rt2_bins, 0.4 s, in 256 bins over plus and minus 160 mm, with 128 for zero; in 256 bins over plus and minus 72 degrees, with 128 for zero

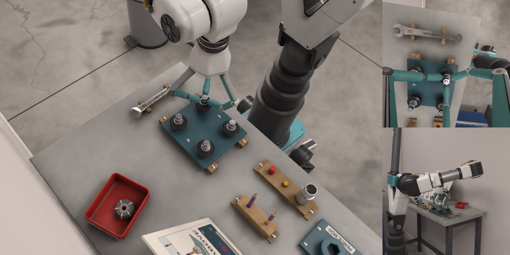R 370 -10 33, 0 0 -100, -95 33 0, 20, tips 0 -17 168, 14 8 167, -14 9 168. Camera 720 312 705, -36 -37 -86, -77 63 6

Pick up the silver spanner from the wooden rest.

0 135 118 146 129 122 157 219 128 127 128 131 129 128 127 129 128
